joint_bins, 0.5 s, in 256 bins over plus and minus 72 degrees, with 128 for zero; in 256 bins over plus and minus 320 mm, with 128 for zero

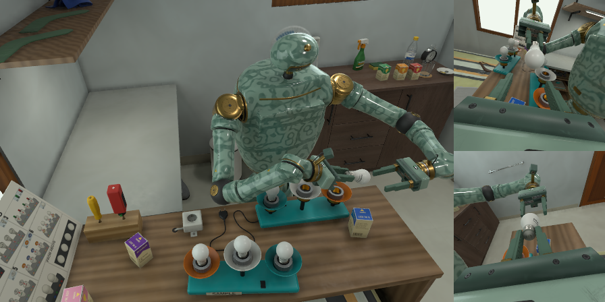R joints 56 21 -34 111 -118 80 133, 479 30 277, 7 94 -34, 100 -8 0, 26. L joints 67 50 -55 85 -59 89 -108, 504 157 235, -18 -97 -17, -98 19 -1, 66. Torso joints 278. Base. Camera 1064 -539 949, -76 22 -61, 31 95 -3

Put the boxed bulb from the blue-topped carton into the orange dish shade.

110 126 147 122 160 123 97 45 116 133 142 163 145 78 161 153 128 128 128 128
